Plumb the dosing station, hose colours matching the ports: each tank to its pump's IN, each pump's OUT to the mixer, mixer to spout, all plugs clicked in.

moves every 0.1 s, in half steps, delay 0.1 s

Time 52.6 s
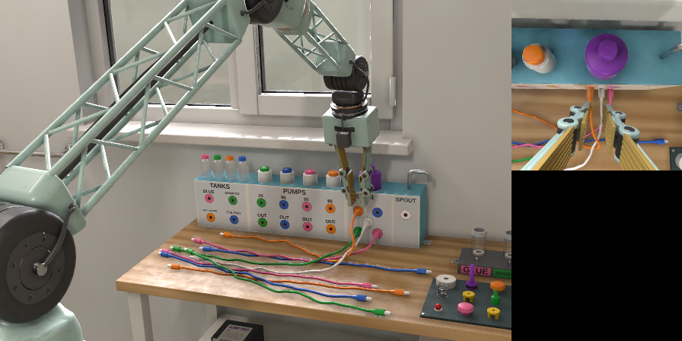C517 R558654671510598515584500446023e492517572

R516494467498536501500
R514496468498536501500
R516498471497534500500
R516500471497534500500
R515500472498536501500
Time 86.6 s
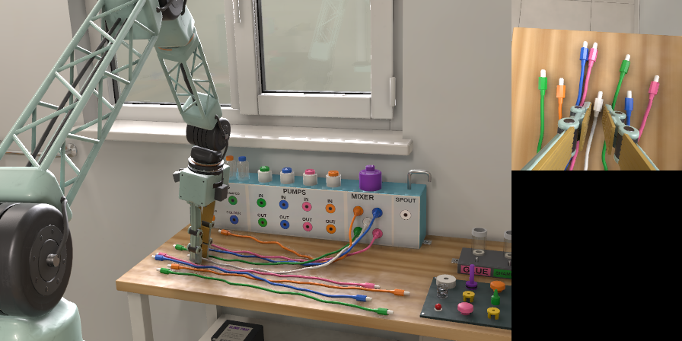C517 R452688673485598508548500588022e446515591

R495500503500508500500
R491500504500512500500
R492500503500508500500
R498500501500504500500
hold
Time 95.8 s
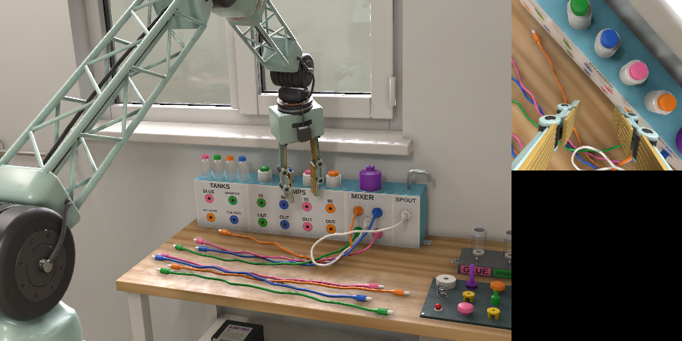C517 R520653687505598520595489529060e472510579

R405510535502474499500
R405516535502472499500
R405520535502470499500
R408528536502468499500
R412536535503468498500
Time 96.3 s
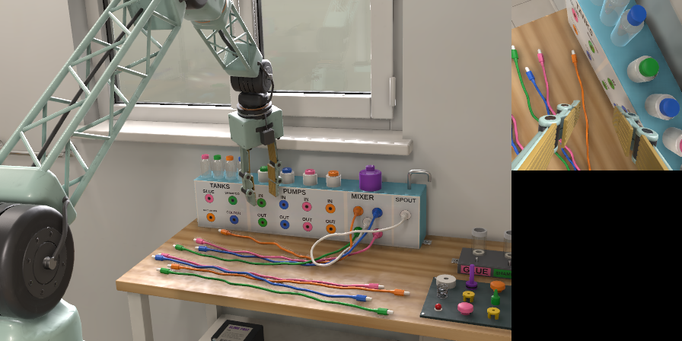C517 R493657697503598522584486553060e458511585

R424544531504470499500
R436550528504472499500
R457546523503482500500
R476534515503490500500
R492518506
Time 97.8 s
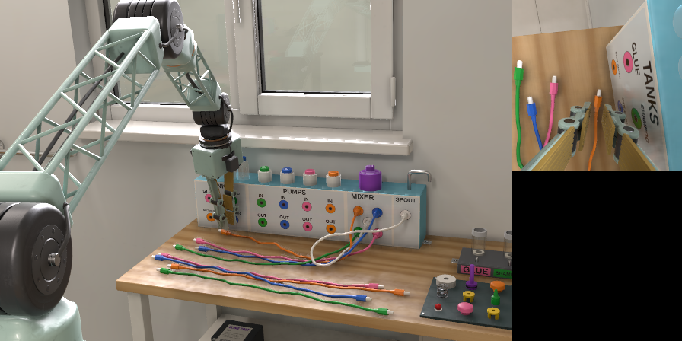C517 R469682712505599515565485575018e443536601

R499522506
R499510498
R497504490501500502500
R496500488500496510500
R499500491498492518500
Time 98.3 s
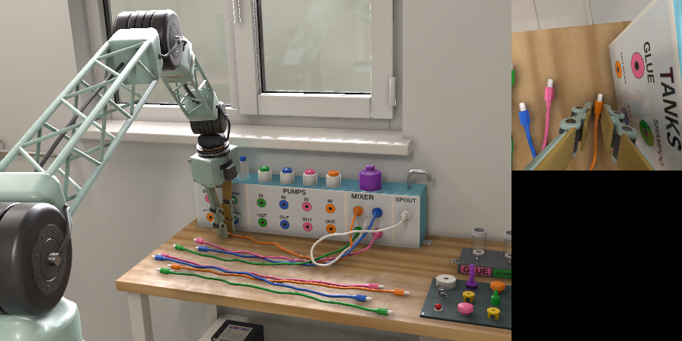C517 R468687713506599515564485575018e443540602

R501502492496492522500
R498504494496492522500
R499504496497494517500
R502502499
hold
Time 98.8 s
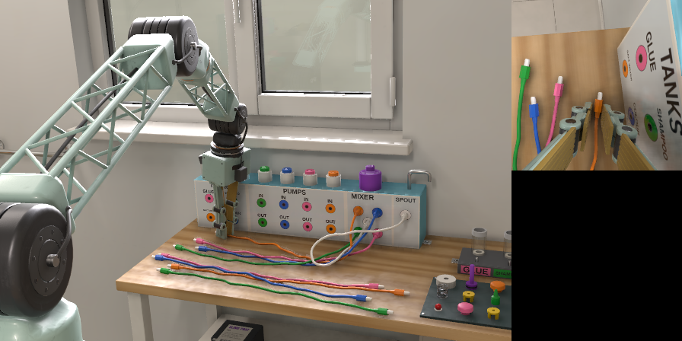C517 R468688711489599512561498579018e451545602

hold
hold
hold
hold
hold
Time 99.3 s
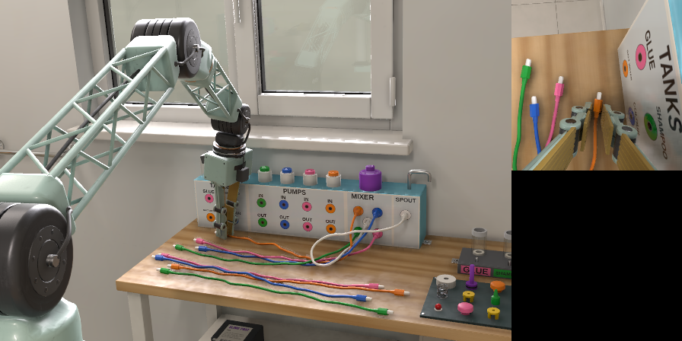C517 R468687711488599512561498579018e451545602

hold
hold
R497500502
R493502505
hold
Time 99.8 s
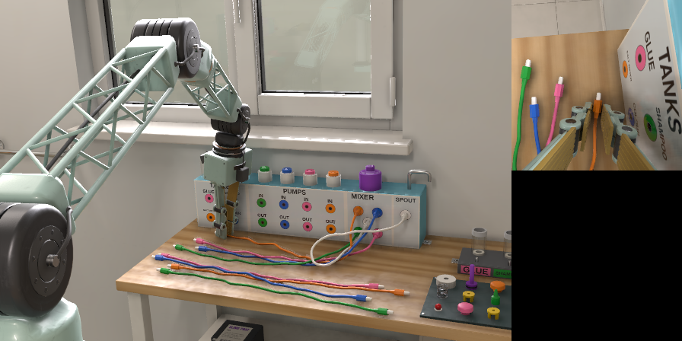C517 R467687711488599512561498579018e451545602

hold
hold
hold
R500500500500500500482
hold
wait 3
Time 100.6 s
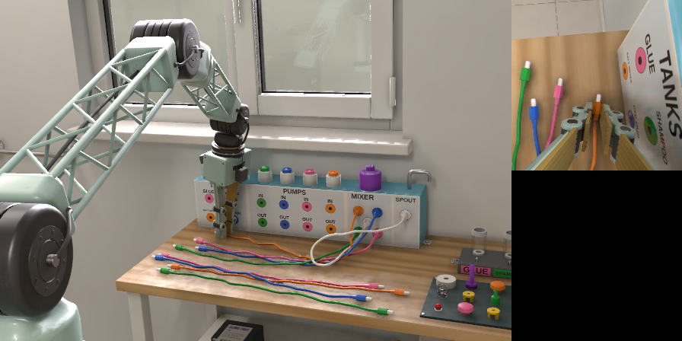C517 R467688711488599512561498579014e451546602

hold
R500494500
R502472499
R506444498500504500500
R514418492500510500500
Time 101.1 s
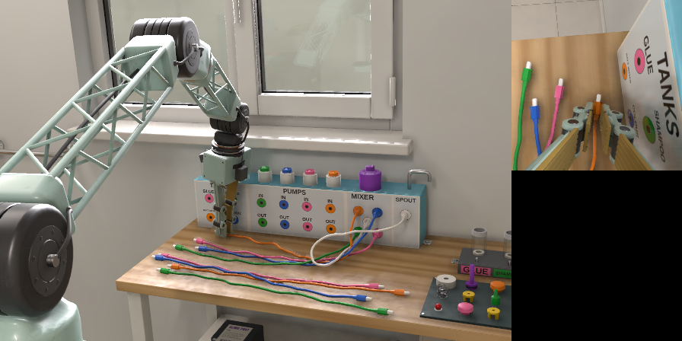C517 R467685711488599512561497579013e451544601

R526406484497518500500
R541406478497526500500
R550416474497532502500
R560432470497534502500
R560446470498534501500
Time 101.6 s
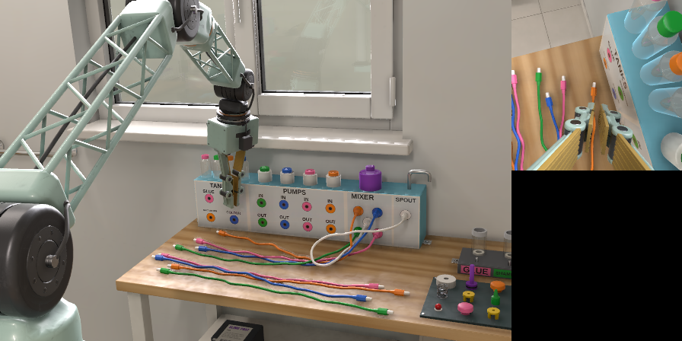C517 R475662707491598515576497565002e453524594

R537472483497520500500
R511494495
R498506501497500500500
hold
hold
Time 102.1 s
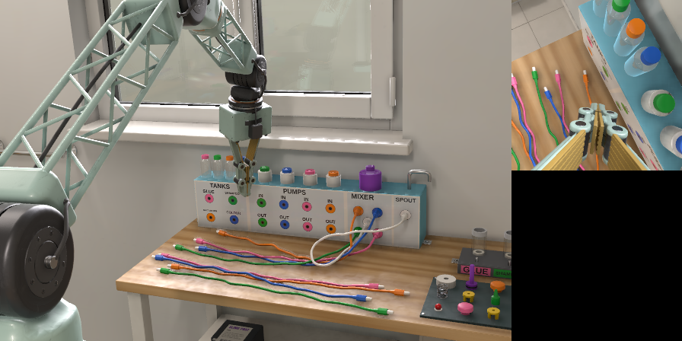C517 R484655703492599515585498553000e457518590

hold
R491506501502494499540
R481516504503488498540
R467534509504482495540
R461548510504478495540
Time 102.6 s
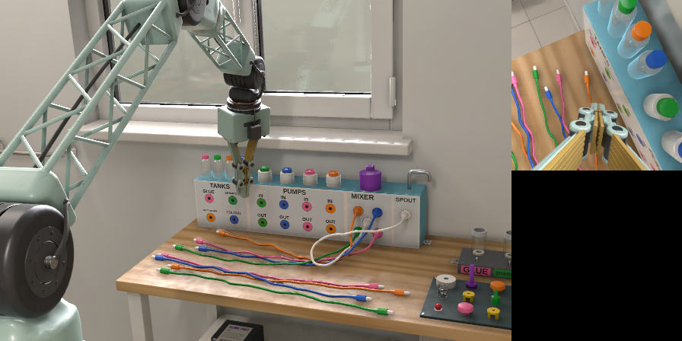C517 R482656703493598516583497556000e456518590

R463554509504478495540
R470550506505482497540
R476538505503488498540
R485526503503492498537
R494514502
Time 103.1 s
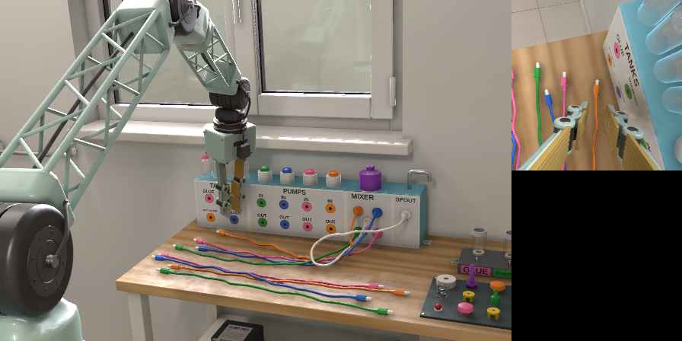C517 R473669705494598518571492570038e451524594

hold
R502500499
hold
hold
hold
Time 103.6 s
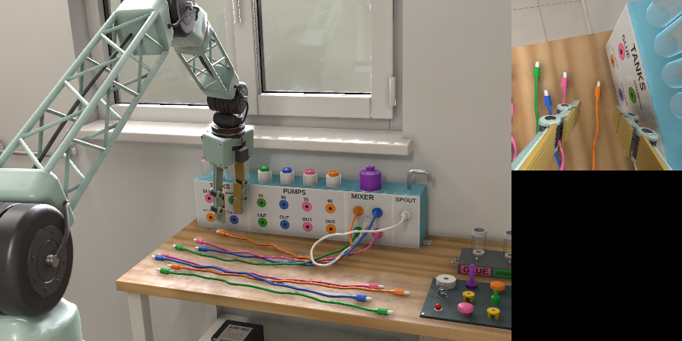C517 R472671705494598519570491571060e451524594

R493512507498500497460
R486528515495498493460
R481546521494496492460
R482552523496496491470
R485552520497498492500
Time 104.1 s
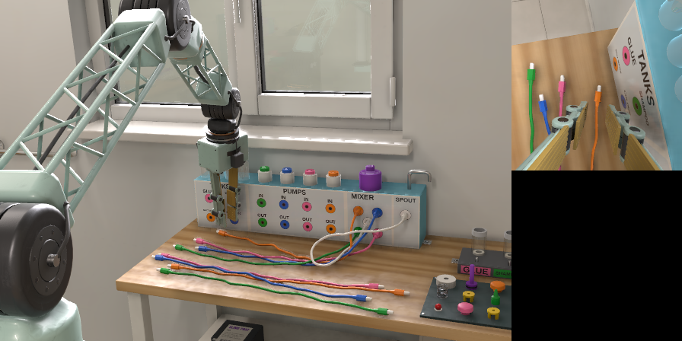C517 R469678709498599515568491573027e448531598

R489546515
R494532509
R496522505502500499500
R497508500
R497504495501500502500
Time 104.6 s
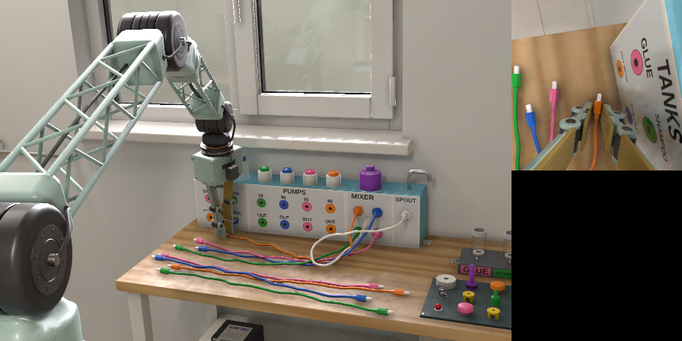C517 R467687712500599513567490573019e445541602

R500500493499496513500
R501502494498494521500
R503502498499494516500
R500500500500498507500
hold
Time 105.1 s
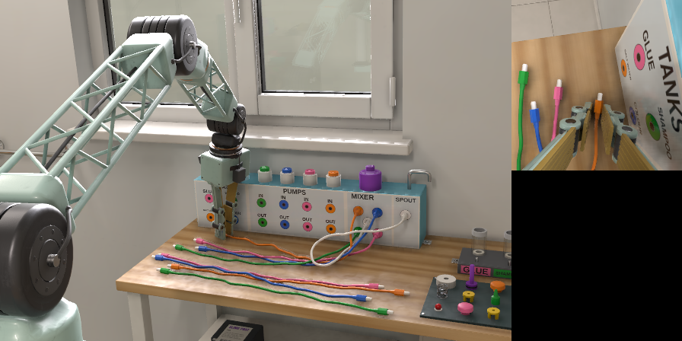C517 R467687711490599512566497575019e449544602

hold
hold
R500500500500500500481
hold
hold
hold
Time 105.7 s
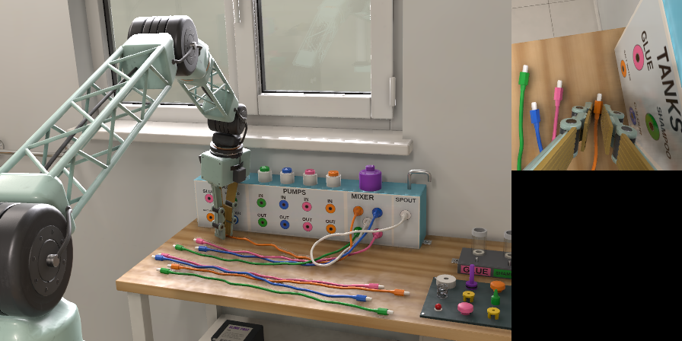C517 R467687711490599513566497575014e450544602

hold
hold
R500496500
R502474499
R505448497500502500500
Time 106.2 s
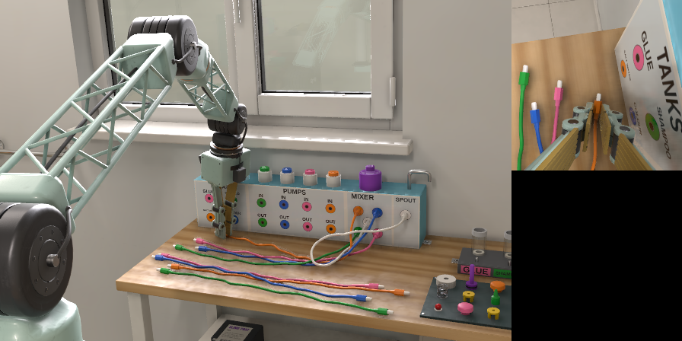C517 R467687711490599513566497575013e450544602

R514420492500510500500
R524408488498516501500
R537406479497522502500
R549414475497530502500
R560428470497534502500
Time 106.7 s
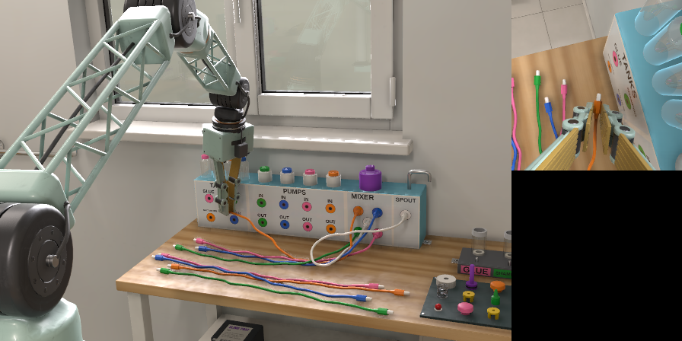C517 R472667708491599515574497567013e451527595

R563442468497534500500
R569458466497534500500
R573468465497536500500
R577480463497536500500
R578488462497534500500
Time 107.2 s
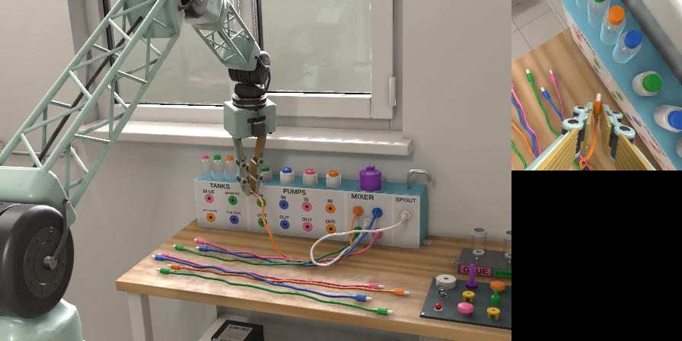C517 R490652699495599516592498538013e459514586

R579498463497534500500
R579506463499536498500
R577516463499536498500
R575524464499534498500
R573538468499536498500
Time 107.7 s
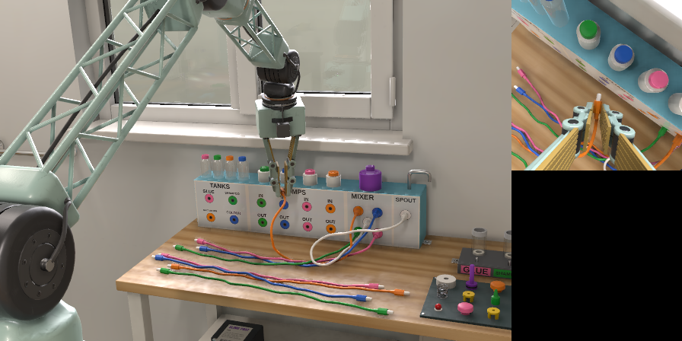C517 R511652688500599516600500505013e469511581

R569550469500536500500
R562562473500534500500
R559574480499534498500
R551580493500530497500
R543578502500522497500
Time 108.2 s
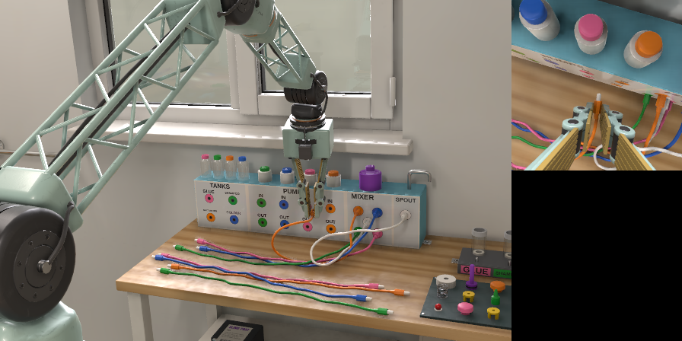C517 R530667681503599514596501472013e480520580

R530560511500514497500
R516540516
R505516511502502496500
R499506506
hold
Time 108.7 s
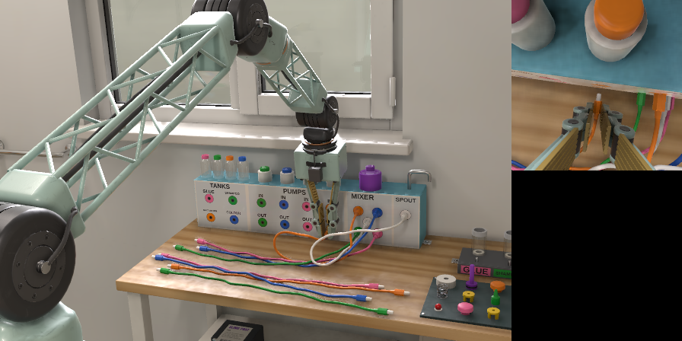C517 R537681683506599513592500460013e484533584

hold
R503500508498500501500
R506500515497500502500
R508502519497500502500
R509500520
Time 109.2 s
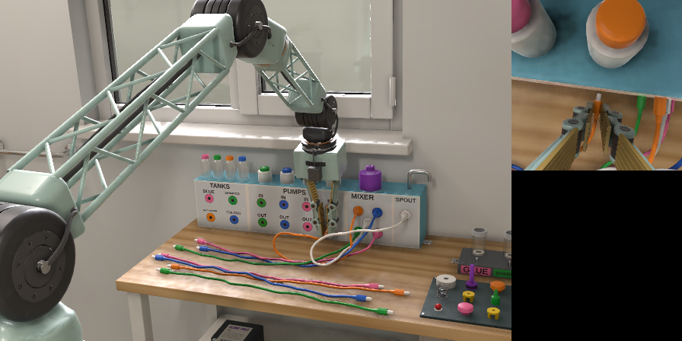C517 R538680684506599513592500460013e484535585

R509498520
R510498525
R510498525
R512496528505500497500
R511496526
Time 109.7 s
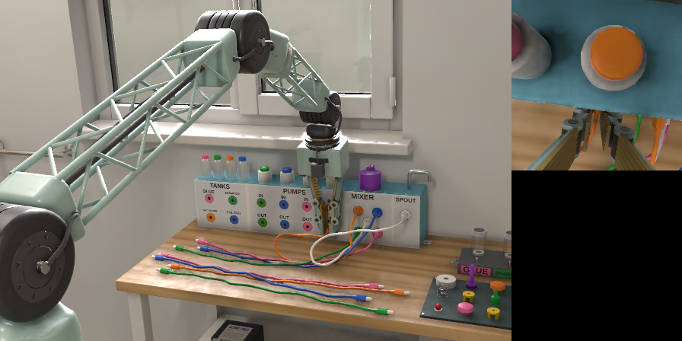C517 R539680688504599510592500460013e485543587

R511496522
hold
hold
R504498509
R499500496
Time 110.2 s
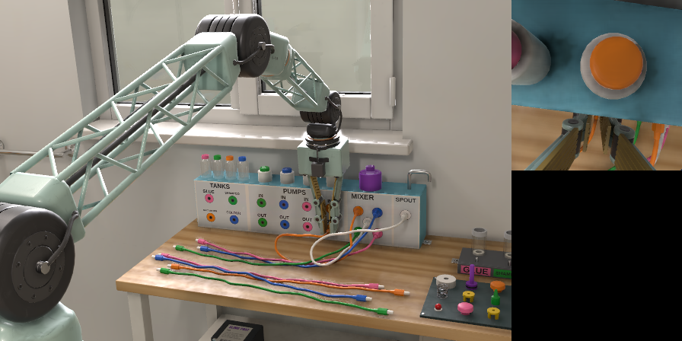C517 R539680688504599510592500460013e485544588

R497500492504500499500
hold
hold
R498498497499500498510
R498496497
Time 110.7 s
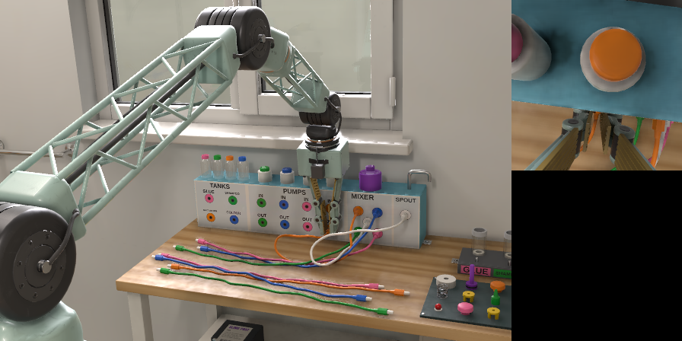C517 R539681688505599512592500460013e485540587

hold
hold
R500498500
R499494498
R494472492500498500500
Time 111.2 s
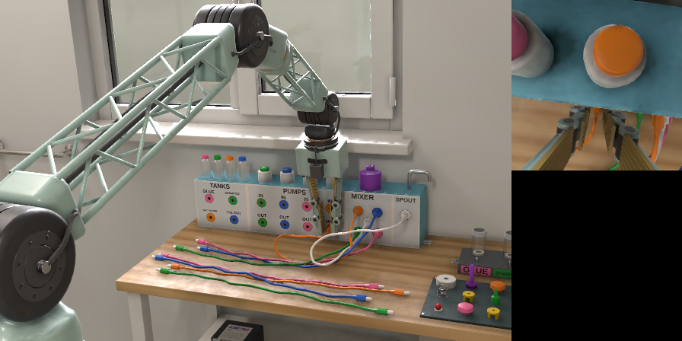C517 R539680687506599512592500460023e485539586

R485448486500494500500
R467426484500484500500
R450418489498474501500
R438426492498468501500
R431444500498464501537
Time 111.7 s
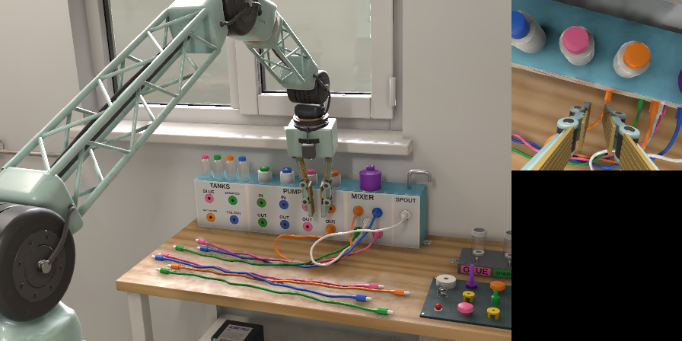C517 R531663685505599514597499474023e480523582

R426460506498462501500
R421470509498462501500
R417478507500464503500
R414486510500464503500
R412492511500462503500
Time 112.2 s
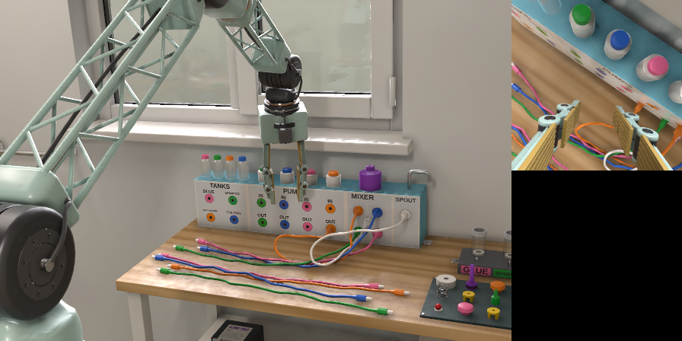C517 R509654686500599516600499509060e469510580

R410498512500462503500
R411504509500464503500
R412506511500464503500
R416514510500464503500
R421522509500462503500
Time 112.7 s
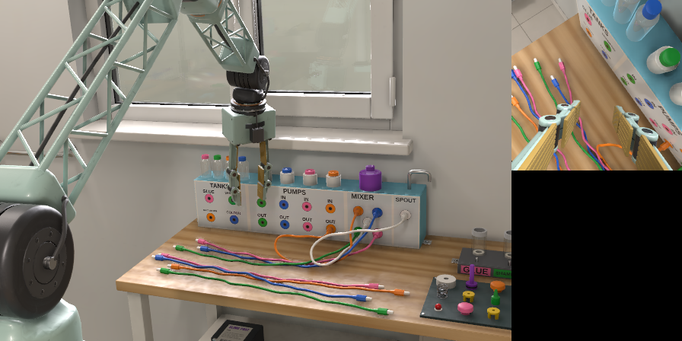C517 R485654689494599515590499543060e458507583

R425528509501462504500
R428536512501464504500
R433546513501466502500
R442552514501470502500
R458546513502480503500
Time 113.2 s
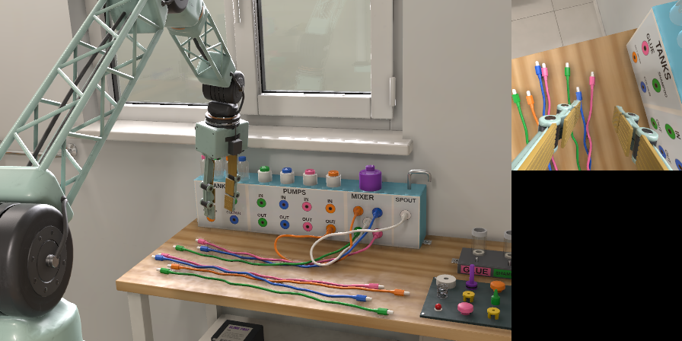C517 R465664692489599511570499572060e449512588

R475536510502490503500
R489520505501496502500
R497506502
hold
R500500500
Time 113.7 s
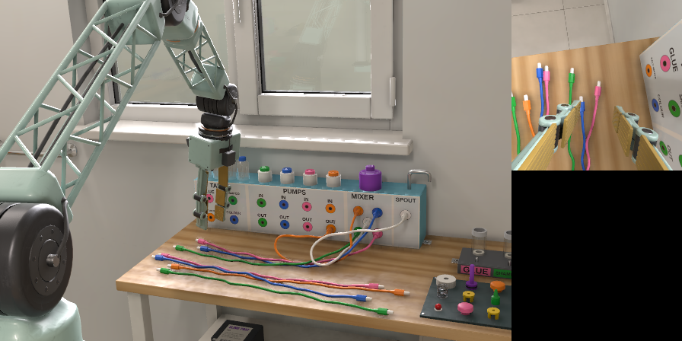C517 R460671694487599511564500577060e447518592

R498504501500500500462
R495514503
R489530508
R482546513
R480556517
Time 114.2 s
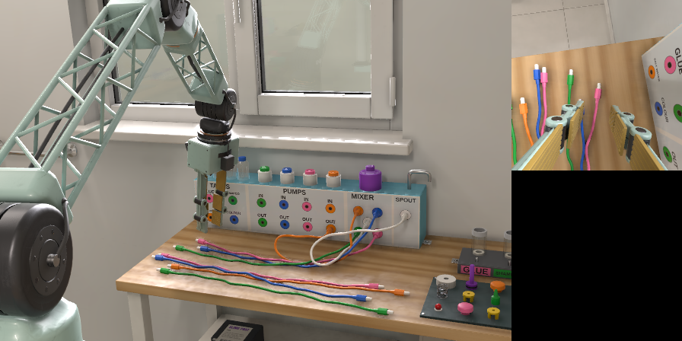C517 R458675695487599511564500577040e446520594

R482552515
R485542513
R489530508
R493522505
R497510502
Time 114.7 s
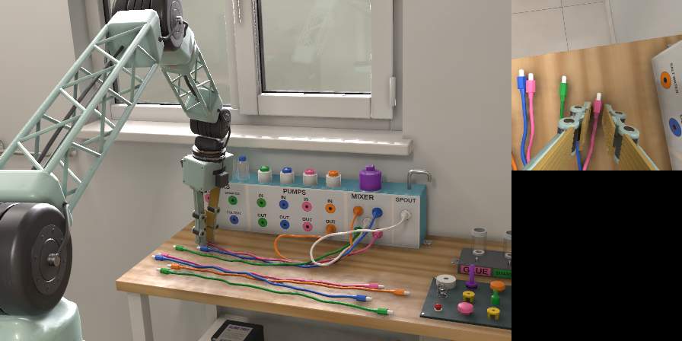C517 R454687699487599510564500577022e444531599

hold
hold
R500500500500500500478
hold
hold
hold
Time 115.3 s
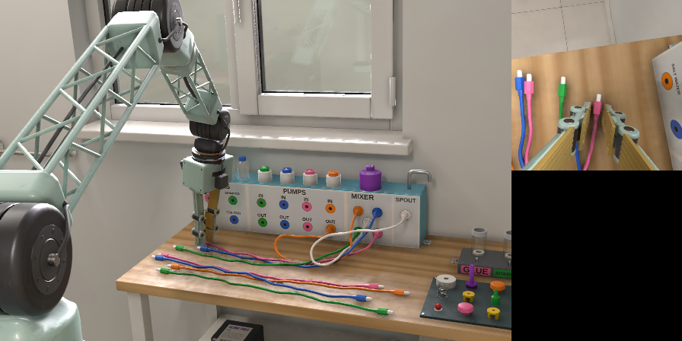C517 R454688699487599511564500577019e444532599

hold
hold
R500496500
R502474499
R504446499500502500500
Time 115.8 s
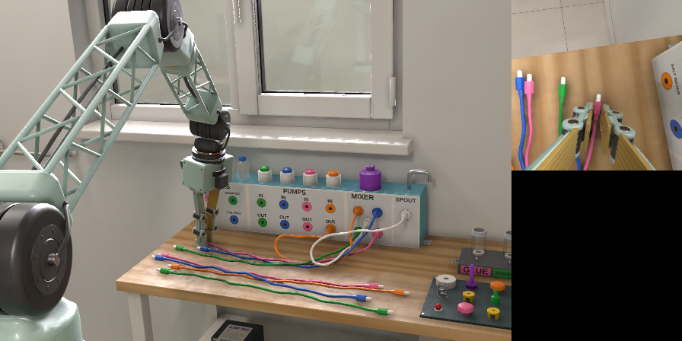C517 R454687699487599511564500577013e444531599

R514418495500510500500
R524406493498518501500
R539406490498524501500
R551414489498530501500
R560430487498534501500
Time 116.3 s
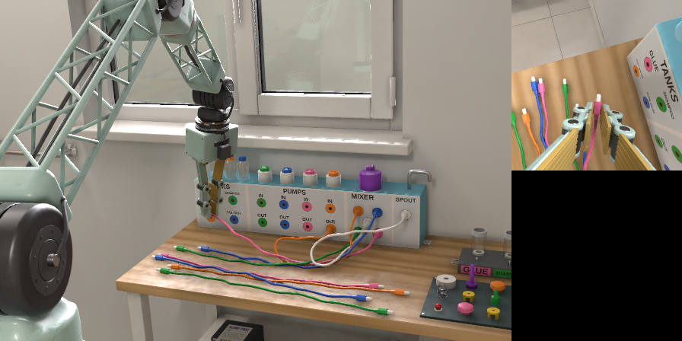C517 R460664697489598514576499565013e445516592

R563442485498534501500
R566458485497534500500
R569468483497536500500
R570480485499536498500
R573488485499536498500
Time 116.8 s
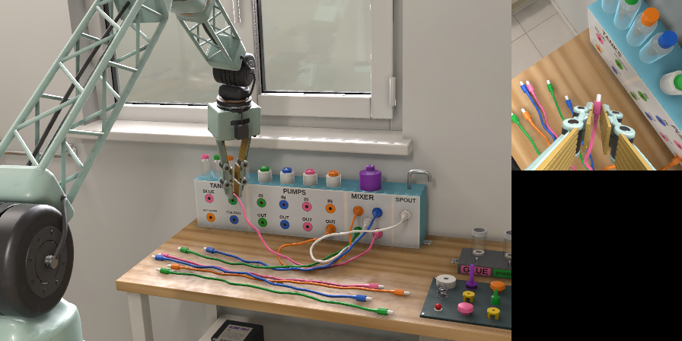C517 R478651693493598516593501536013e453506584

R571498486499536498500
R573508485499536498500
R572518484500536497500
R568526486500536497500
R567538487500536497500
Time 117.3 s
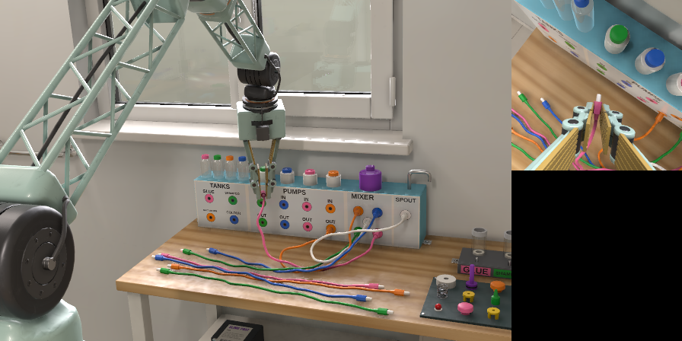C517 R498653688499599517600501502013e462506581

R565548488500534497500
R563564492500536497500
R558574496500534497500
R551580503500530497500
R544578510502524496500
